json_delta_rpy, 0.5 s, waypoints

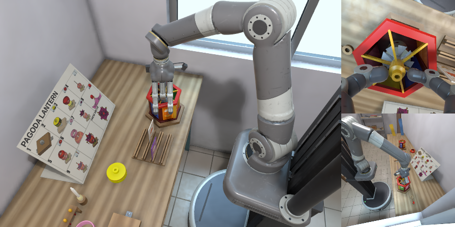R 522 -159 157, 0 0 -100, -39 92 0, 28, tips 0 -27 158, 30 124 157, 0 25 160, -30 124 157. Base. Camera 190 511 970, 25 -55 -79, -92 -38 -2

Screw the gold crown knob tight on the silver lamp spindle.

{"arm": {"position": {"x": -0.8, "y": 0.2, "z": -0.9}, "rotation": {"roll": 0.0, "pitch": 0.0, "yaw": 7.2}, "grip": 0.05, "thumb": {"thumb_x": 0.0, "thumb_y": 5.2, "thumb_z": -2.6}, "index": {"index_x": 0.0, "index_y": -3.7, "index_z": 3.3}, "middle": {"middle_x": 0.0, "middle_y": -8.4, "middle_z": -2.6}, "ring": {"ring_x": 0.0, "ring_y": -3.4, "ring_z": 3.4}}}
